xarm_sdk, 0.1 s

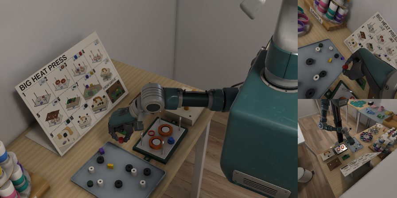R 505 -144 107, 2 0 -100, 97 26 2, 4, tips 15 33 124, 16 60 125, 7 44 64, -10 41 57, -21 41 51. Base. Camera 27 541 1024, 35 -66 -66, -88 -47 -1
arm.set_servo_cartesian([505.1, -144.0, 107.1, 179.1, 0.4, 105.1])
arm.set_gripper_position(40)
arm.move_thumb(15.4, 32.6, 123.8)
arm.move_index(15.9, 60.2, 124.7)
arm.move_middle(6.6, 44.0, 63.7)
arm.move_ring(-9.6, 40.5, 57.2)
arm.move_little(-21.4, 40.7, 51.4)
base.move(0.0, 0.0, 0.0)

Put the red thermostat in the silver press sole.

arm.set_servo_cartesian([490.4, -188.3, 136.5, 179.1, 0.3, 98.1])
arm.set_gripper_position(0)
arm.move_thumb(16.3, 43.9, 120.4)
arm.move_index(17.6, 49.2, 121.0)
arm.move_middle(6.6, 44.8, 62.5)
arm.move_ring(-10.4, 41.2, 56.5)
arm.move_little(-21.0, 40.4, 51.4)
base.move(0.1, -0.1, 0.0)
